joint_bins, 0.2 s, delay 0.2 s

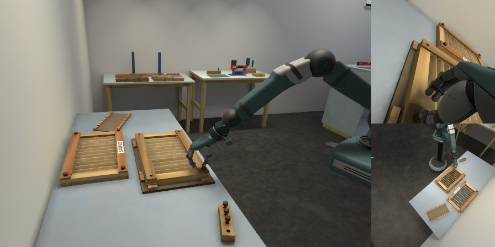R joints -49 50 86 7 0, 484 518 77, 0 0 -100, 65 76 0, 25, tips 15 27 124, 24 68 125, 6 68 125. Torso joints 682. Base. Camera -205 1100 617, 75 -55 -37, -57 -82 5

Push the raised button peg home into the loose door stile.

127 120 131 132 129 72 128 127 129 128 128 128 128 128 128 128 128 128 128
